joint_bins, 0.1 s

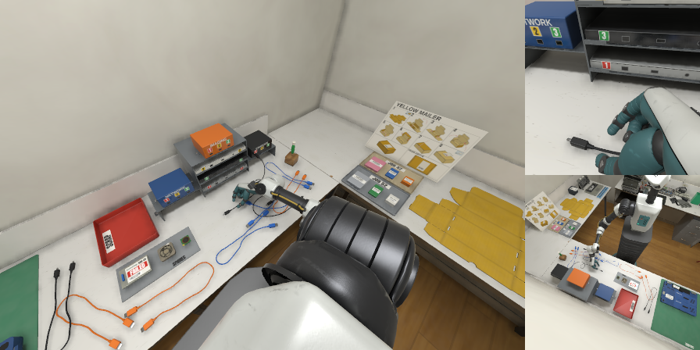R joints -10 38 96 67 -39 14, 426 -333 50, 14 61 -78, 98 -22 0, 14, tips 15 26 125, 15 67 125, 7 44 74, -10 40 66, -21 39 60. Torso joints 448. Base. Head -50 48. Camera 41 -66 748, 43 -51 -75, -77 -64 0

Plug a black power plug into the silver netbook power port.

130 120 127 119 127 130 37 128 128 128 128 128 128 128 128 128 128 128 128 128 128 128 128 128 128 128 128 128
